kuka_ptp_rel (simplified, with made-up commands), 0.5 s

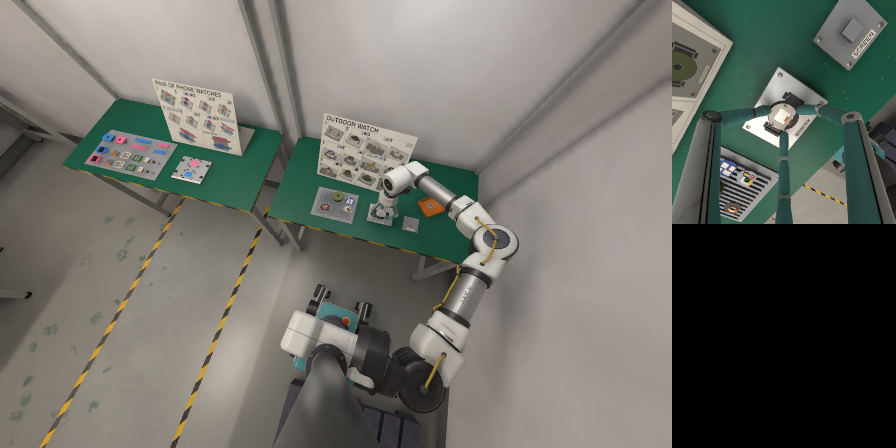R joints 102 22 -113 76 -79 72 42, 609 -31 781, 0 0 -100, -99 -17 0, 45, tips 0 -29 200, 25 14 200, -25 14 200. Torso joints 266. Camera 129 15 1764, 33 13 -93, 35 -94 0

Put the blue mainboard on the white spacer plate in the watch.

PTP_REL {A1 0.89, A2 -5.41, A3 1.58, A4 -3.77, A5 1.75, A6 2.12, A7 4.57}
GRIP(40.1)
SET_thumb({thumb_x 0.0, thumb_y 2.2, thumb_z 0.0})
SET_index({index_x -2.3, index_y -1.0, index_z -0.2})
SET_middle({middle_x 2.8, middle_y -0.8, middle_z -0.2})
